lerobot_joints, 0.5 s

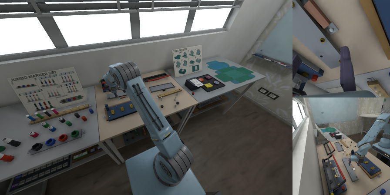R joints -15 48 -2 80 -15 53 -66, 672 151 77, 13 0 -99, -91 39 -12, 69. Torso joints 530. Head -23 46. Camera 14 152 669, 64 -28 -72, -40 -92 0
{"j1.pos": -15.4, "j2.pos": 47.9, "j3.pos": -1.6, "j4.pos": 79.8, "j5.pos": -15.1, "j6.pos": 52.8, "j7.pos": -65.8, "grip.pos": 96, "t1.pos": 529.7, "pan.pos": -23.4, "tilt.pos": 45.8}

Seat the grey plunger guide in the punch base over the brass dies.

{"j1.pos": -11.3, "j2.pos": 53.9, "j3.pos": 2.2, "j4.pos": 72.0, "j5.pos": -20.7, "j6.pos": 56.1, "j7.pos": -82.1, "grip.pos": 96, "t1.pos": 529.7, "pan.pos": -23.4, "tilt.pos": 45.9}
